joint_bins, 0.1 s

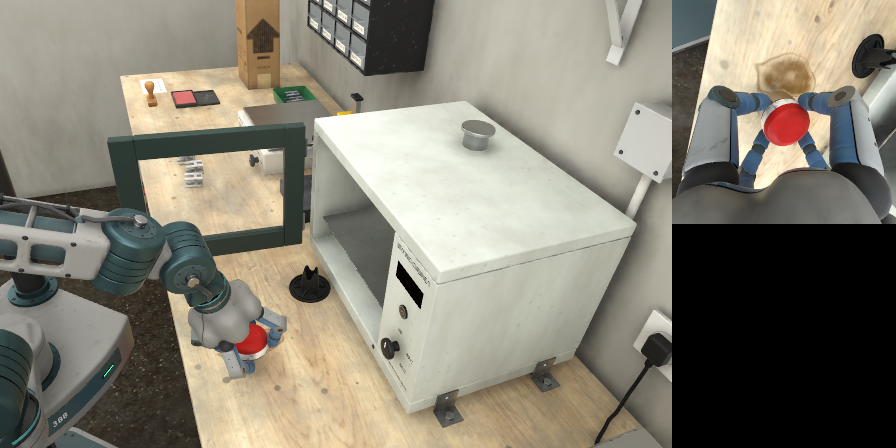R joints 39 -76 -6 126 -16 41 24, 423 173 967, 12 36 -93, 88 39 27, 57, tips 0 -37 156, 38 0 157, 0 39 157, -39 0 157. Torso joints 542. Camera 752 -341 1657, -28 76 -59, 92 39 6

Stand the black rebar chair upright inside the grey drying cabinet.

135 134 129 128 123 128 121 67 128 128 128 128 128 128 128 128 128 128 128 128 128
